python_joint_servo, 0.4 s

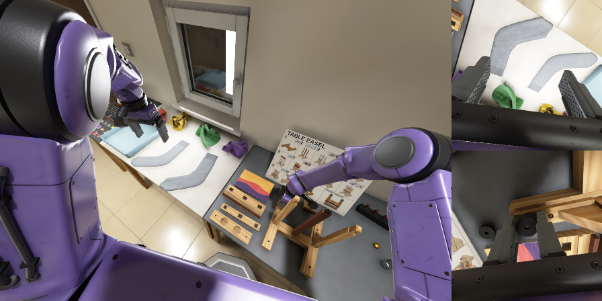R joints 115 3 11 100 137 21 143, 458 -190 68, 1 1 -100, -94 34 0, 28. L joints 158 -15 -32 108 48 -74 -19, 446 370 405, 0 0 -100, 0 100 0, 94. Torso joints 816. Base. Camera 125 18 787, 63 15 -76, 23 -97 0
right.servo_j([2.004, 0.060, 0.195, 1.753, 2.383, 0.369, 2.487])
right.gripper.move(0.028)
left.servo_j([2.760, -0.269, -0.551, 1.893, 0.832, -1.284, -0.330])
left.gripper.move(0.094)
torso.move(0.816)
base.move(0.000, 0.000, 0.000)

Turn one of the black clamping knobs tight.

right.servo_j([2.008, 0.025, 0.169, 1.747, 2.529, 0.359, 2.764])
right.gripper.move(0.000)
